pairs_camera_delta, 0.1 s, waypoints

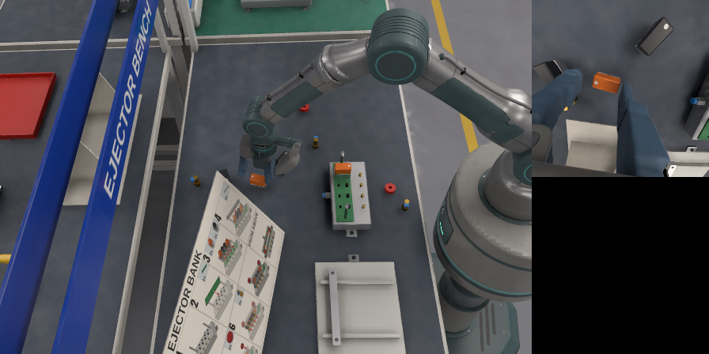R 1 -1 1406, 5 56 83, 96 21 -20, 58. Base. Camera 1227, -6 -56 -83

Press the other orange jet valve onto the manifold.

position x=+0 y=+19 z=+28 rotation rx=+0.0 ry=+0.0 rz=+0.1 | base forward=+0 left=+0 turn_left=+0.0
